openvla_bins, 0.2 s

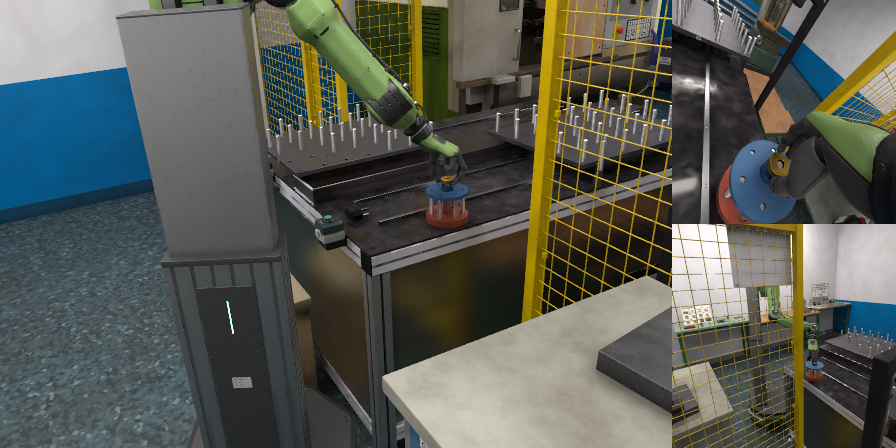R 317 -131 1659, 14 91 40, 95 0 -33, 36, tips 15 22 124, 25 74 126, 6 72 125, -10 43 56. Base. Camera 747, -7 -90 -43

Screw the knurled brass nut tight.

129 128 128 121 54 92 94 127 128 128 127 127 128 128 128 128 128 128 129 128 128 128
